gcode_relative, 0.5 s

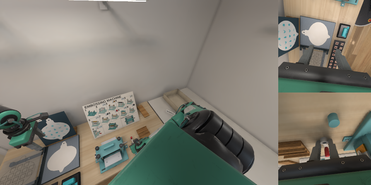R 376 -254 18, 57 -10 -82, 18 98 0, 21. L 608 157 333, 0 0 -100, -95 31 0, 59. Base. Camera 117 -59 844, 54 -52 -66, -69 -73 0

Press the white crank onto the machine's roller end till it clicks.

T1 G91 G1 X-2.7 Y-1.2 Z39.0 A1.3 B5.8 C-6.0 S0.4
